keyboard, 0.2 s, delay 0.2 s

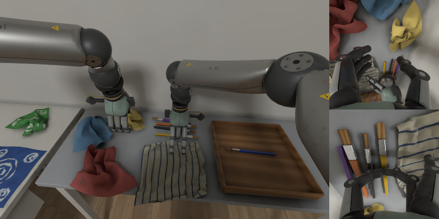R 58 540 454, 0 100 -5, -9 -5 -99, 0, tips 0 -10 129, 23 91 138, 0 4 130, -23 96 135. L -146 419 427, 2 97 26, 10 -26 96, 60, tips 0 40 145, 23 -38 147, 0 -38 147, -23 -38 147. Base. Camera 551, 0 66 76, 100 0 0

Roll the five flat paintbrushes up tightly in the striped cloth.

R> r7
